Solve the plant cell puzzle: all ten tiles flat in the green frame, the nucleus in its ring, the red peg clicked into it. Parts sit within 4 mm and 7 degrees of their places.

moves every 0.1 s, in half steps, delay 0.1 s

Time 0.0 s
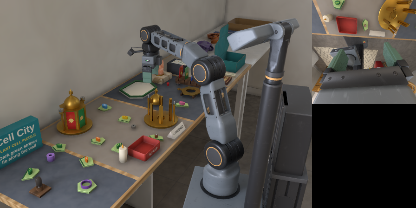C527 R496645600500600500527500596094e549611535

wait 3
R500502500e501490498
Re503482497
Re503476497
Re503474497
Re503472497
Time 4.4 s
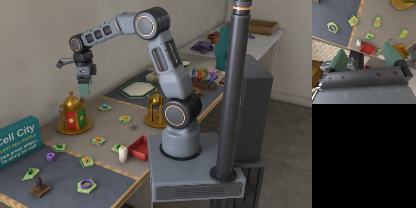C527 R426645566500600500490500600094e496567527

R504498501 B523501527
B510501510
R505498504
hold
hold
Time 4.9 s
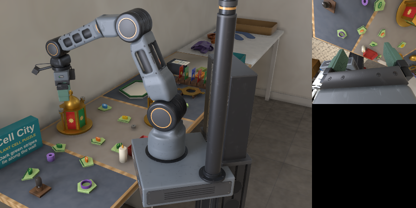C527 R411645555500600500481500598094e484567522

hold
R484522491500484500460 B500500500
R466548478500464500460
R447574467500448500460
R439586463500438500500
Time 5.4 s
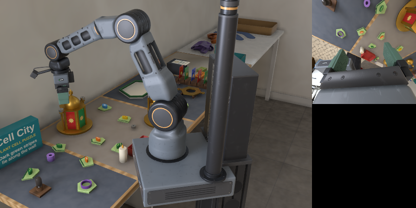C527 R408650553500600500469500595094e481569523

R436590460500434500460
R434592461499432502460
R432592459499430502464
R433594458500430503500
R433592458500432503500
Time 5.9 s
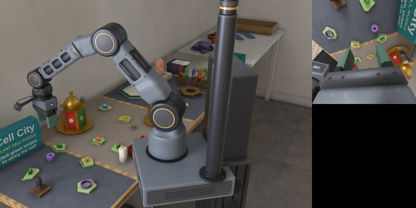C527 R391674543501600500420501561055e461581523

R435590459500434500500
R442582466500440500500
R451570471500450503500
R463550478500462503500
R472534483499472502500
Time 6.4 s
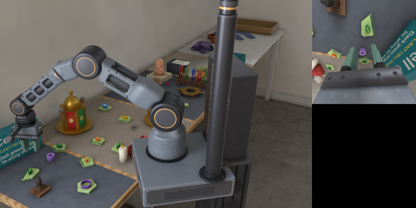C527 R375697533500600500400500508037e445600521

R484518491
R494506498500496500500
R500500500
hold
R500504500
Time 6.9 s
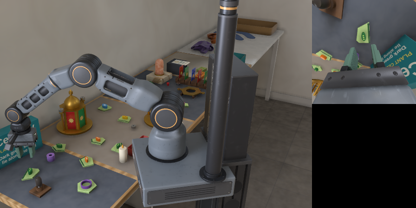C527 R371702531500600500400500495037e442606520

R500532500
R500562497
R500580497
R498576499
R500558500
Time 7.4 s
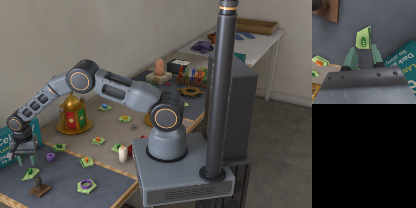C527 R371713530500600500400500495037e439613520

R500536500
R500516500
hold
hold
hold
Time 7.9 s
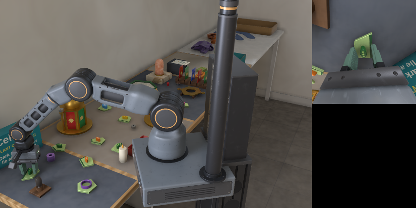C527 R371722530500600500400500495037e437619520

hold
R500500500500498500463
hold
hold
hold
hold
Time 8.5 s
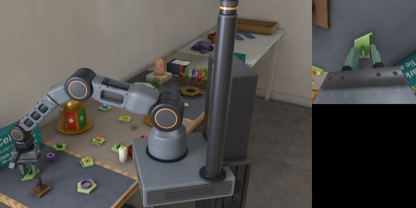C527 R371722530500600500400500494029e437619520

hold
hold
hold
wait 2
R500476500
R500448497
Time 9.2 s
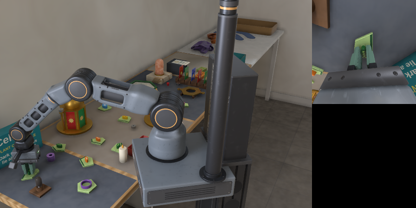C527 R371721530500600500400500494015e437619520

R499412489
R498388477500496500500
R498374472500494500500
R498376472
R498390475500496500500
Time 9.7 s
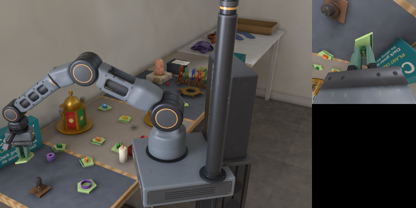C527 R371694526499600500400499492015e443603518

R498408477
R499430483498496499500
R496450489
R497474495
hold
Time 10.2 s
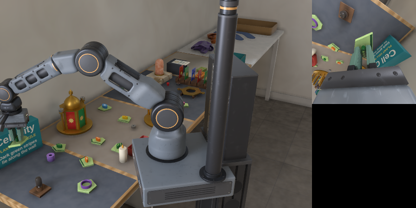C527 R370674521500600500401500489015e449593515

hold
hold
B495500506
B485500516
B474499530
R504496498502500501500 B465499542
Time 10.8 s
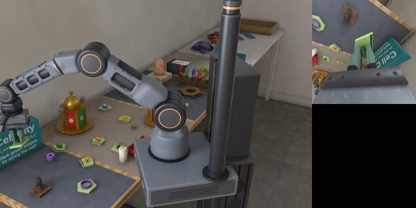C527 R374675518500600499401500487015e451593514

B456498552
R501500498 B448497559
B441496566
R503498500 B437496570
B433495574
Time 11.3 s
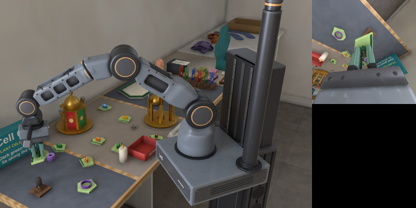C527 R402674492500600500406500466015e476593505

B432495576
R503498500 B432495575
B434495572
B437495569
B442496563
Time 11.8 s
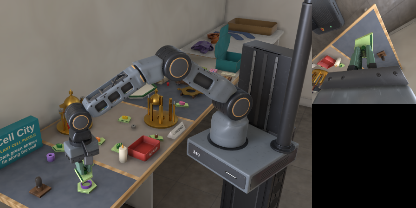C527 R447674469500600500419500441015e515593503

B448497555
B456497546
R497502500 B466498537
B476499525
R494502500 B486499514
